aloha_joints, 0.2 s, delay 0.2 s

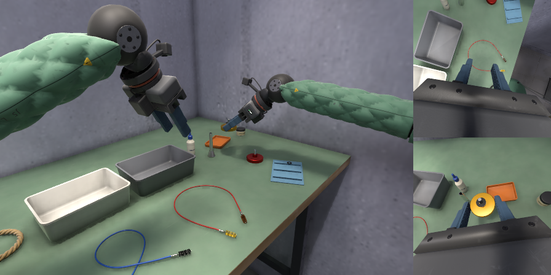R joints 58 23 -58 74 -101 50 -29, 1001 14 105, 36 69 -63, 88 -47 0, 55. L joints 43 50 -40 127 -116 85 14, 683 189 214, 35 -35 -87, -71 -71 0, 43. Torso joints 704. Camera 172 168 387, 93 -8 -36, -10 -99 -4
[0.749, 0.874, -0.696, 2.221, -2.022, 1.489, 0.242, 0.39, 1.020, 0.406, -1.019, 1.286, -1.761, 0.872, -0.499, 0.50, 0.704]

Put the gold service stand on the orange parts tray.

[0.749, 0.875, -0.696, 2.224, -2.022, 1.490, 0.243, 0.39, 1.073, 0.254, -1.022, 0.990, -1.767, 0.808, -0.566, 0.41, 0.704]
